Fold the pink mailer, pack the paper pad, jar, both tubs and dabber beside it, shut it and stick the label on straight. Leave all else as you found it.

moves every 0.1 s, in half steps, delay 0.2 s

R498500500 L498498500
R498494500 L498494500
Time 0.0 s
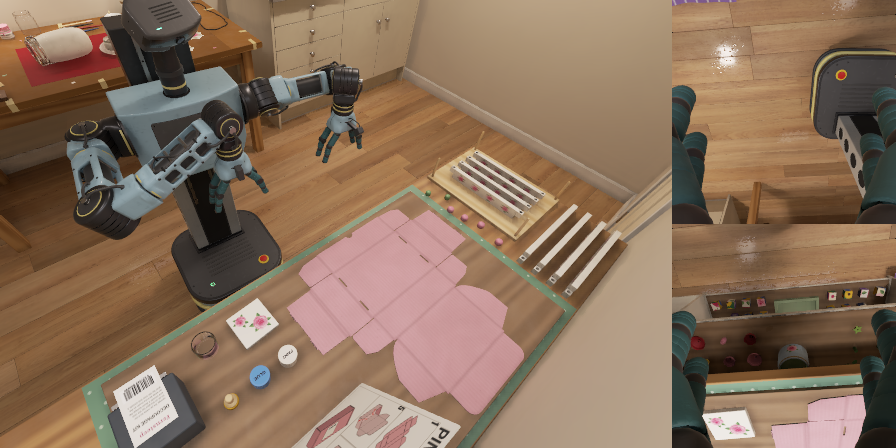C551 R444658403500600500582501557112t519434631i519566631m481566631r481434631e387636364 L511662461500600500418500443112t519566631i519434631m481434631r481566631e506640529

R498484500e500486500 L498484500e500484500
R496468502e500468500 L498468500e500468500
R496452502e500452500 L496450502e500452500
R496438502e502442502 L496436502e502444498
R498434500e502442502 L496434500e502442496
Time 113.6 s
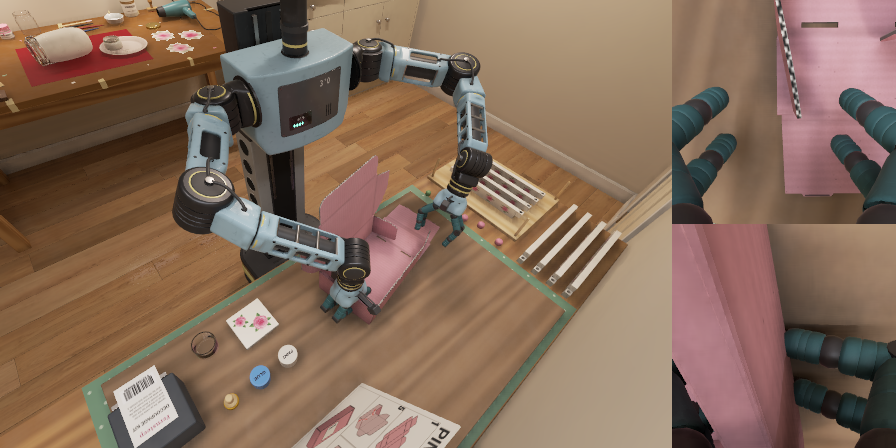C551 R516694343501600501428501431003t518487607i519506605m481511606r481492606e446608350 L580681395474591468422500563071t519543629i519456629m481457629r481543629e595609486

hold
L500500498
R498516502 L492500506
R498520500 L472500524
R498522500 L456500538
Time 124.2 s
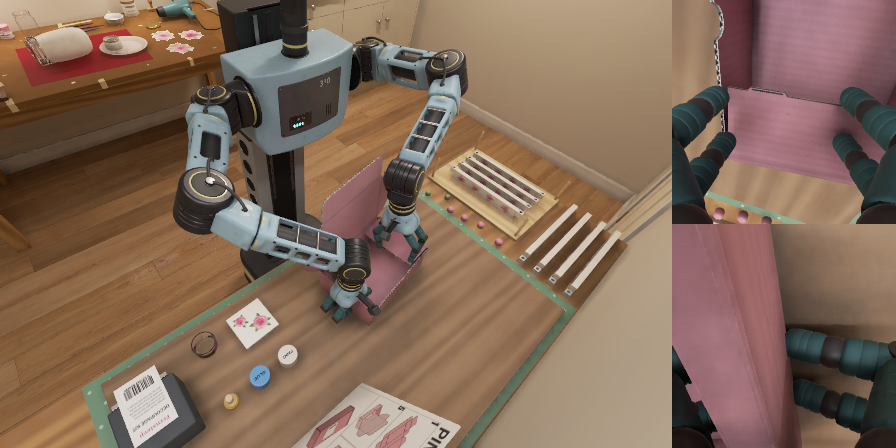C551 R516694343500600501426501432003t518487607i519506605m481511606r481492606e446608350 L550668373515598491417517553072t519544631i519456631m481456631r481545631e571592445

L522500534498384498500
L516502540498382500500
L510504542498382504500r500501500
L504506542494388512500r500502500
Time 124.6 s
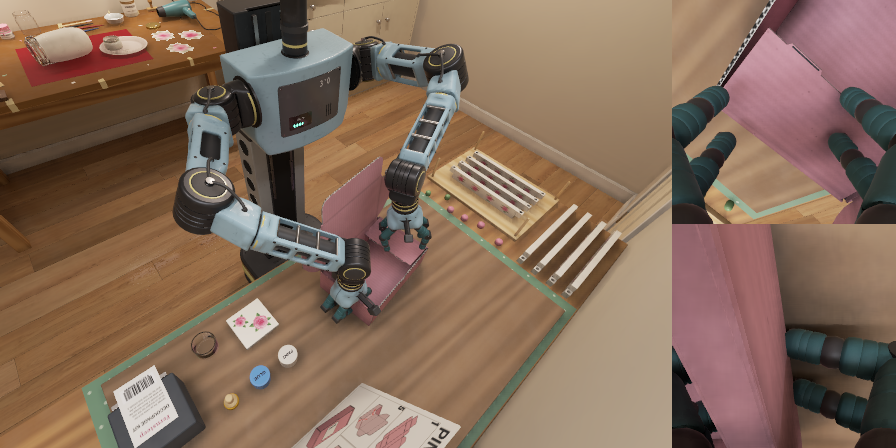C551 R516694343500600501426501432003t518487607i519506605m481511606r481492606e446608350 L554668379520598501402520494072t519544631i519456631m481456631r481541632e569589445

L500512540486398524500r500503500e540494540
L500520532472424538500r500504500e566502570
L500526522460450546500t500497496i500504493m500503493r500500493
L496528510464476540500t500495497i500505499m500505499r500496499
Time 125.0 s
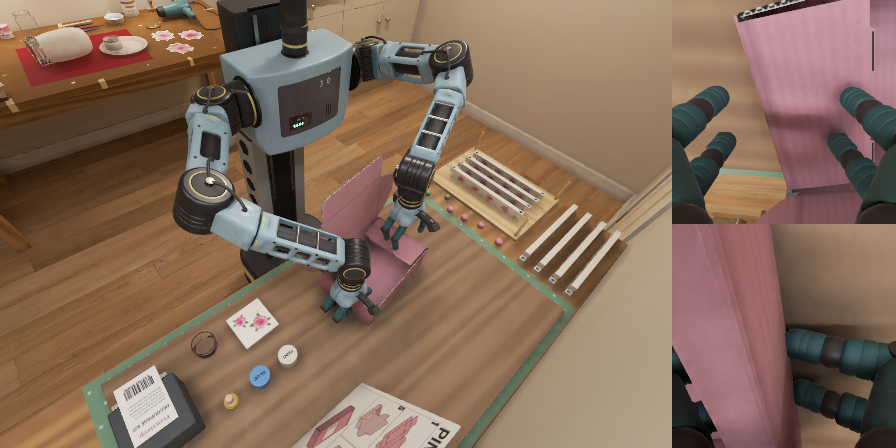C551 R516694343501600501426501432003t518487607i519506605m481511606r481492606e446608350 L554669386508600505424510436072t519544631i519456631m481456631r481542631e573588448

L494528500474490526500t500488499i500517498m500518499r500482498
L492526494t500479496i500530493m500531494r500469492
L492526494498500502500t500478495i500533489m500533490r500466488
L494524494504500498500t500482493i500529486m500529487r500470486
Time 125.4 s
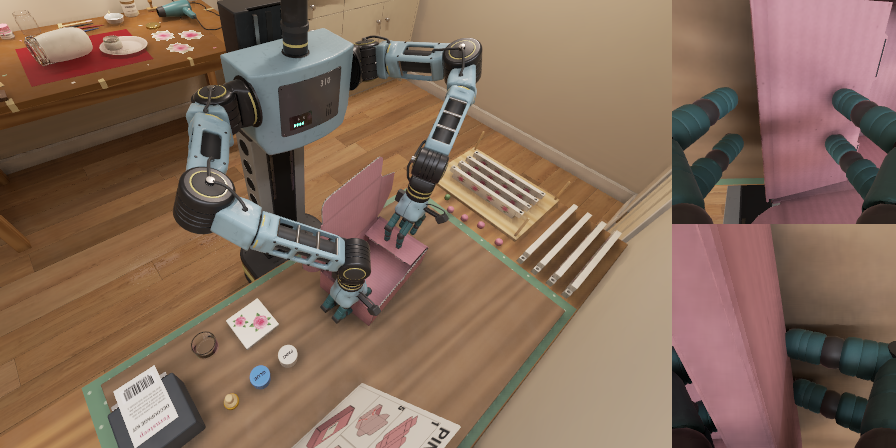C551 R516694343500600501426501432003t518487607i519506605m481511606r481492606e446608350 L553674387489598486436482425053t519536629i519466629m481466629r481535629e583591461

L492524492506500496500t500492497i500519491m500519491r500483492
R496518502498502500500 L488530488506502494500i500517492m500518492r500487495
L486534486504502494500t500504502i500509497m500510497r500495499
L484538486506502494500t500507503i500503501m500504501r500501502
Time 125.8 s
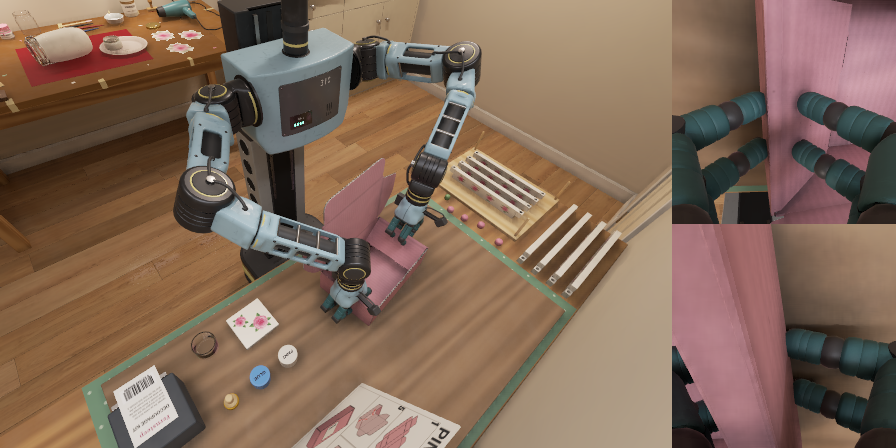C551 R516694343500600500426501432003t518488607i519507605m481511606r481492606e446608350 L554677387489599487437484425016t519516623i519483622m481483624r481513621e584593460

L484544486508502494500t500509503i500499502m500499502r500506503
L486544486510502492500t500508500i500497500m500498500r500509502
L490536490512500490500t500513494i500480501m500480501r500491491
L494530494512500488500t500506491i500484501m500484501r500507500
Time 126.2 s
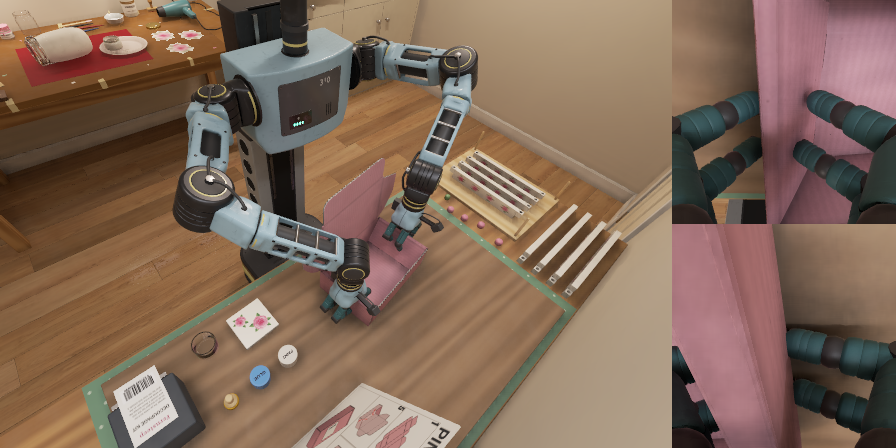C551 R516694342501600501426501432003t518488607i519507605m481511606r481492606e446609350 L553681387493599492435489424029t519523626i519478624m481478625r481516622e581594456

L498528498512500488500t500507502i500497500m500496500r500514503
L502524504508502490500t500504505i500503499r500519506
L504522506506502492500t500503504i500505496m500505496r500511500
L506520506504500494500t500500497i500503495m500503495r500504496
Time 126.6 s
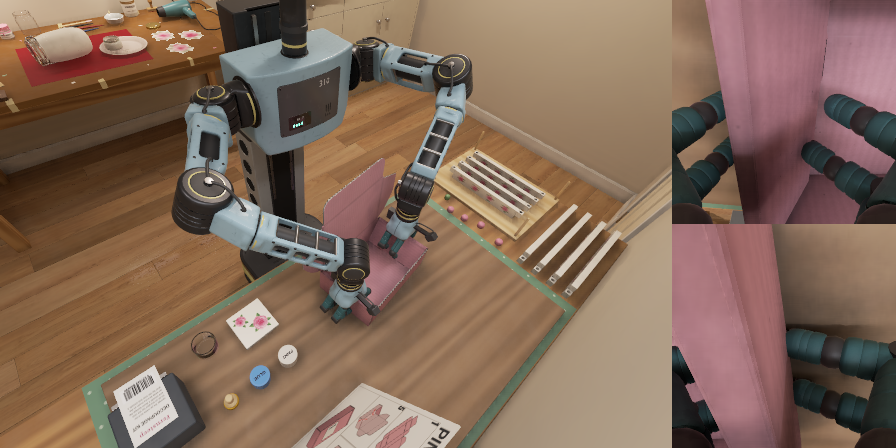C551 R516694342501600500426501432003t518488607i519507605m481511606r481492606e446608350 L552686386499600499435498424051t519533622i519466624m481465626r481524622e577596450

L508516506m500501496
L514514506492500506500i500500498r500500498
L520512508484500514500
L520508506484500514500t500499499i500500499m500500498r500498499
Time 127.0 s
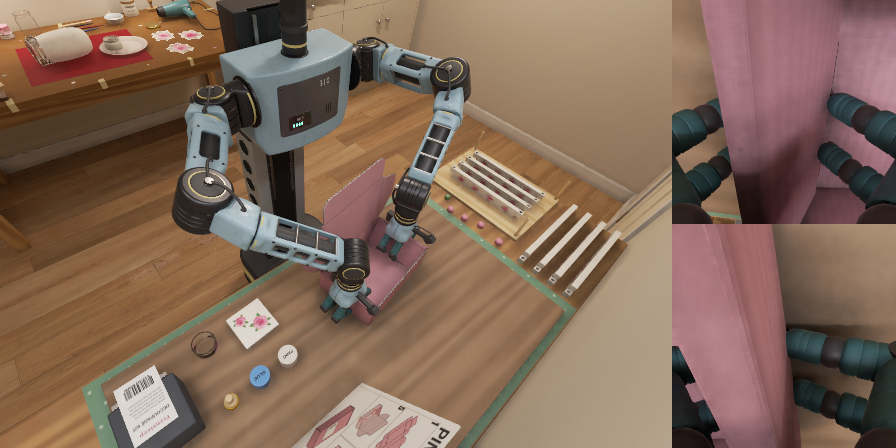C551 R516694342501600500426501432003t518488607i519507605m481511606r481492606e446608350 L553689387501600501435502424048t519534621i519470620m481469622r481531619e576598449

L512504504488500510500
L506500500490500508500t500499499i500501499
L502496500488500510500t500498498i500502498m500502498r500495498
L500496500490500510500t500497498i500503498m500503498r500494498
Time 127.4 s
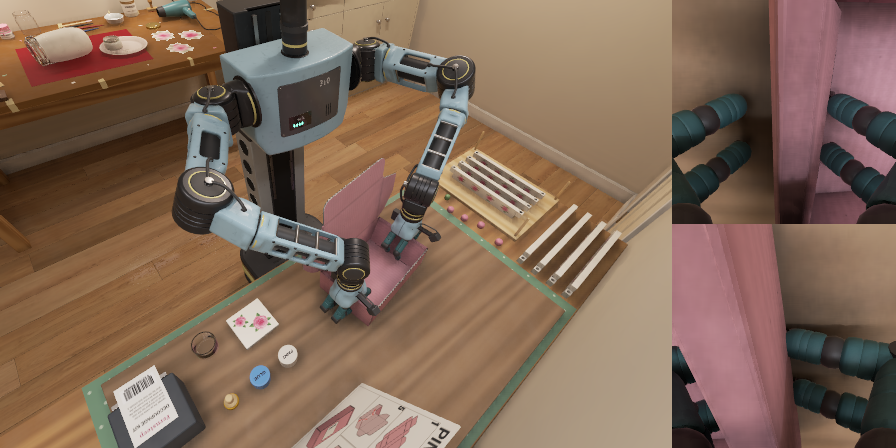C551 R516694342501600500426501432003t518488607i519507605m481511606r481492606e446608350 L555690387495600493435491424047t519534620i519470619m481469620r481532619e581599454

Lt500497498i500504498m500504498r500493497
Lt500496498i500505497m500505497r500492496
Lt500496498i500505497m500505497r500491496
L502500500t500495497i500506496m500506496r500491495
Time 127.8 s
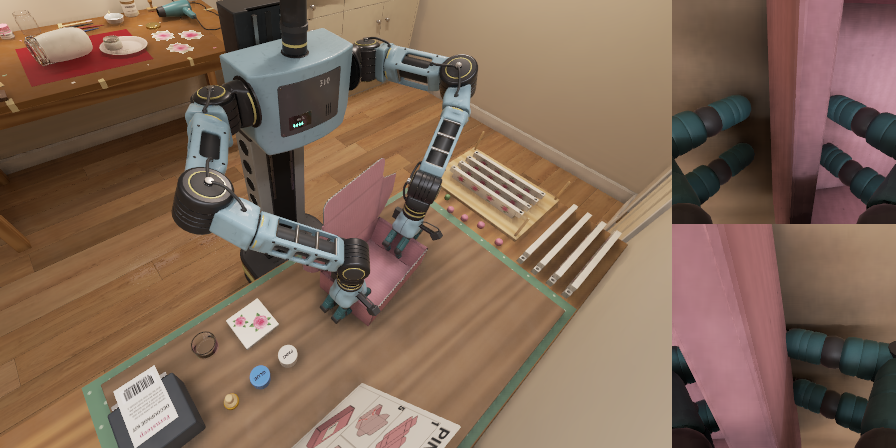C551 R516694342501600500426501432003t518488607i519507605m481511606r481492606e446608350 L555690387490599488436484425041t519531618i519473617m481472618r481530618e583599457

Lt500495496i500505496m500506496r500491494
Lt500495496i500505496m500506496r500491494
Lt500492493i500507493m500508492r500489491
Lt500492492i500507492m500508491r500488490
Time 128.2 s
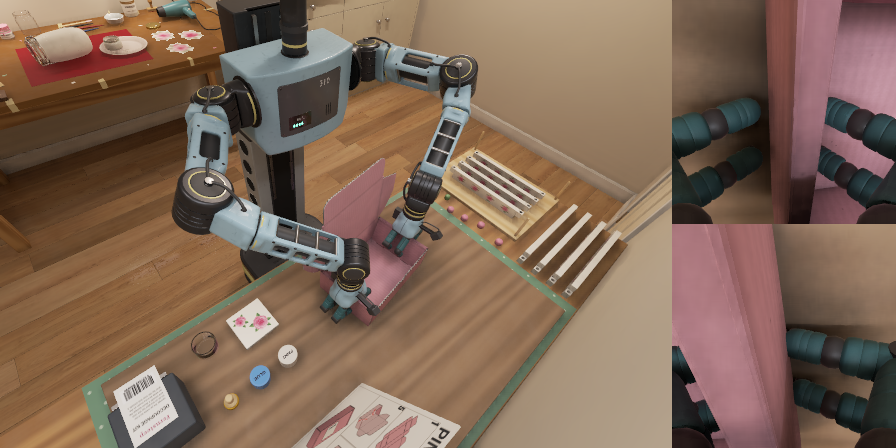C551 R516694342501600500426501432003t518488607i519507605m481511606r481492606e446608350 L555690387490599488436484425030t519526614i519479613m481479613r481524614e583599457

Lt500492492i500507491m500507491r500487489
Lt500489494i500510493m500510493r500484490
Li500510495r500484491
hold
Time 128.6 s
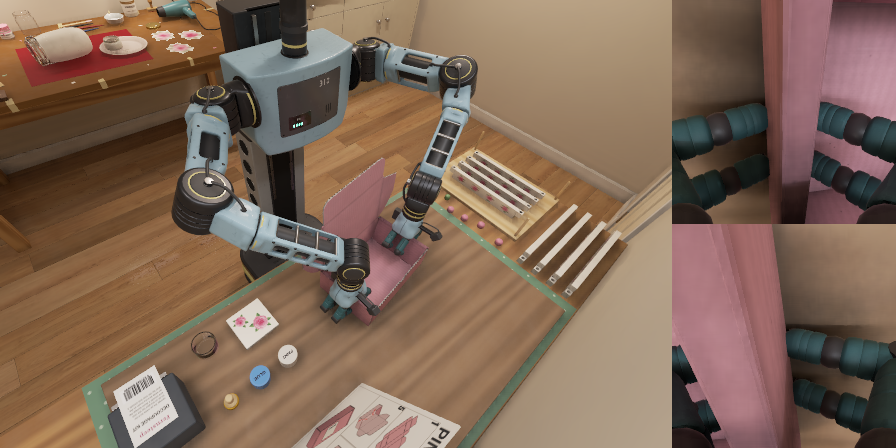C551 R516694342501600500426501432003t518488607i519507605m481511606r481492606e446608350 L555690387490599488436484425019t519520608i519485606m481485606r481520609e583600457

Li500510495m500510494r500486492
Lt500494497i500510493m500509493
Lm500509493
hold
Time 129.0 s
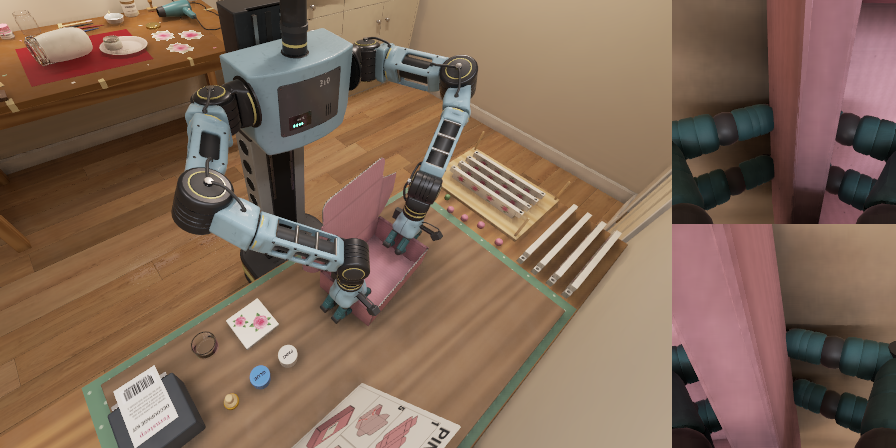C551 R516694342501600501426501432003t518488607i519507605m481511606r481492606e446608350 L555690387490599488436484425009t519514607i519489605m481488606r481513607e583600457

Lt500497499i500508493m500508493
Li500508493m500508493r500491495
L500502498502502498500i500509492m500509492
L500510496506502494500t500492495i500511495m500510494r500486490
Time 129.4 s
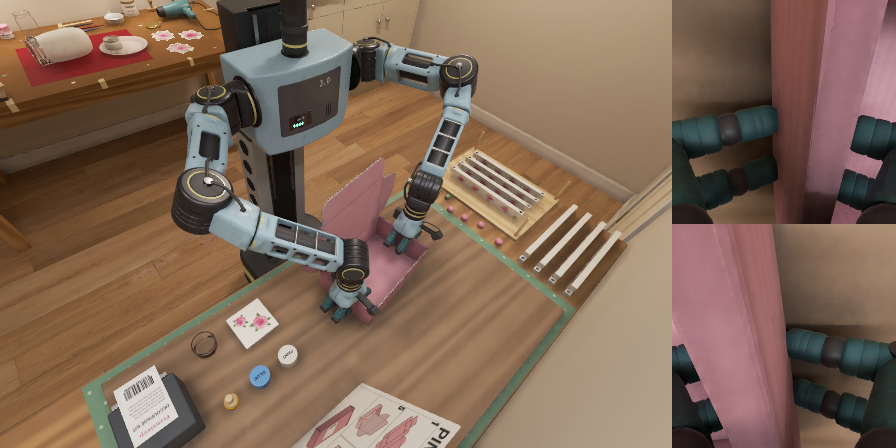C551 R516694342501600501426502432003t518488607i519507605m481511606r481492606e446608350 L556690387490599488436484425005t519512606i519491604m481491604r481511606e583600457

L500518496512502490500t500491494i500511494m500511494r500486489
L500518496518502484500i500511493m500511493r500485488
L498514496520502482500i500512491m500512491
Li500513490
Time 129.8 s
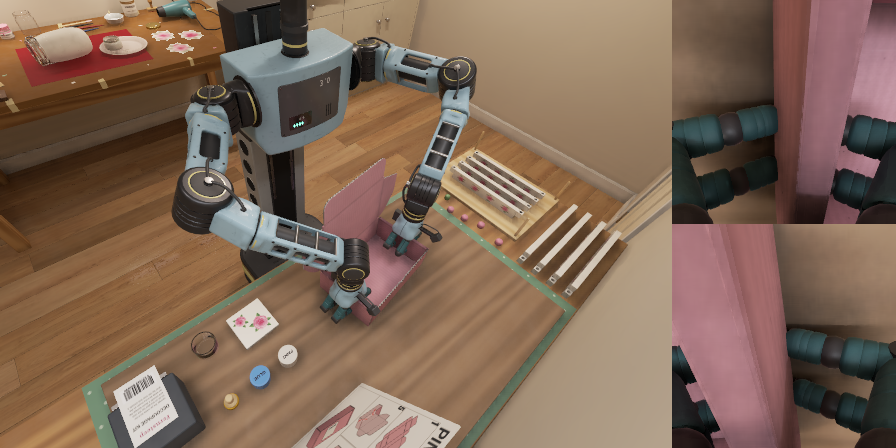C551 R516694342501600501426501432003t518488607i519507605m481511606r481492606e446608350 L556691387493599492435489425003t519510606i519491604m481491605r481510606e582600456

Lt500492495m500513490r500485488
L498512496t500492494i500514490
hold
Li500514489m500514489r500485487
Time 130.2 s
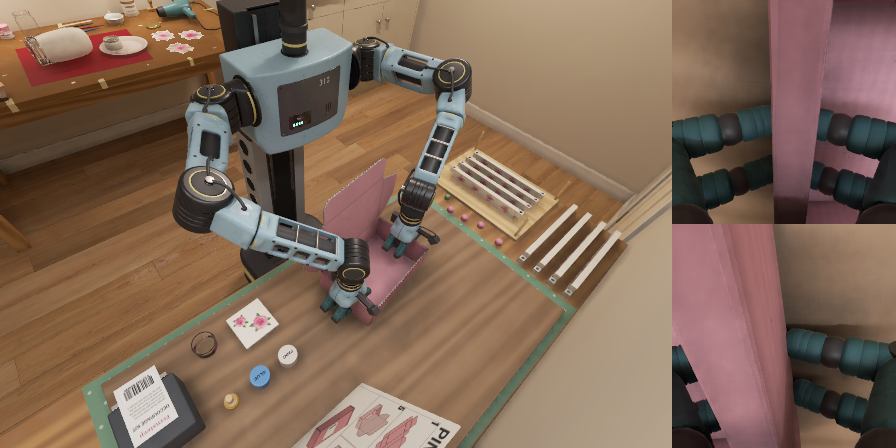C551 R516694342501600500426501433003t518488607i519507605m481511606r481492606e446609350 L556692388500600498435499424003t519510605i519491604m481491605r481510605e579600451

hold
L498518496508502494500t500494496i500510493m500510493r500489492
L498522496512502490500t500497498i500507496m500507496r500492495
L498522496514500490500t500498499i500505498m500505498r500494497
L498522496t500499501i500504500m500504500r500496499
Lt500500501i500504500m500503500r500497500
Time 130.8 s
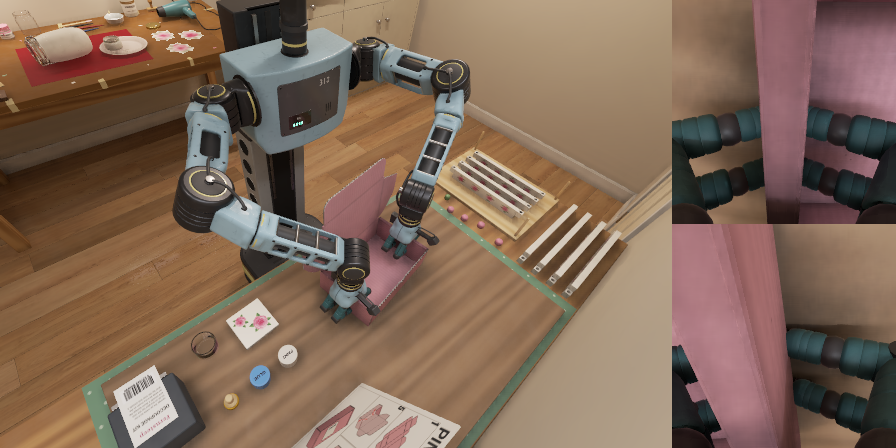C551 R516694342501600500426501433003t518488607i519507605m481511606r481492606e446609350 L556692388503600502434503425003t519510605i519490604m481490604r481509605e577600450

Li500503501m500503501r500498500
Lt500501501m500502501r500498501
Li500502501r500499501
hold
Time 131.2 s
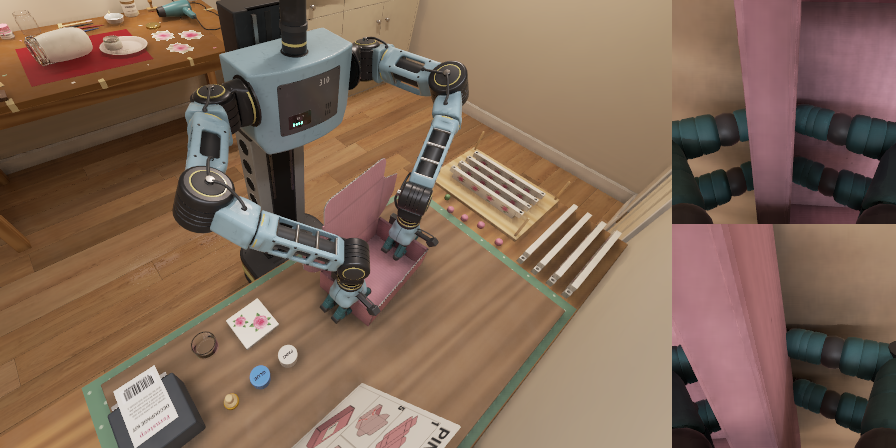C551 R516694342501600500426501433003t518488607i519507605m481511606r481492606e447609350 L556692388504600504435506424005t519510606i519489605m481489605r481509604e576600448

Lm500502500
Lr500499501
hold
R496514502498498502500t500510493i500490491m500486489r500512489 L498508498498502502500t500499500i500505499m500504499r500497500
R496504502498486502500t500508494i500492493m500488491r500510491 L498502498494502506500t500497498i500508496m500508496r500494497e508494510
R504498508498482502500t500507496i500493495m500489493r500509493 L508498502490504508500r500493496
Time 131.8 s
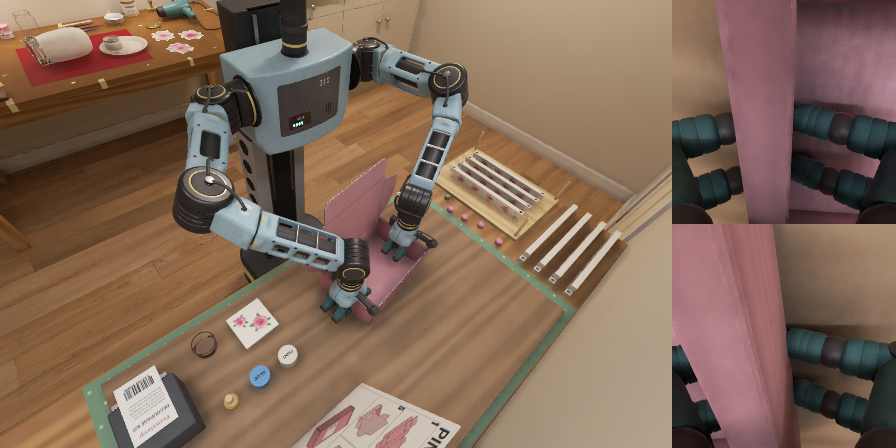C551 R516694342501600500426501433003t518488607i519507605m481511606r481492606e446609350 L556693388504600505435506424006t519511606i519489606m481488606r481510606e576601447

R518494520498488500500t500506496i500494495m500491494r500508493 L528496508492508506500
R538494536498502500500t500505497i500494495m500492495r500508494 L554496516496512504500
R554496550498512500500t500504497 L576496524498516502500
R562496556500516500500m500493495 L586498528500518500500m500506496r500492494
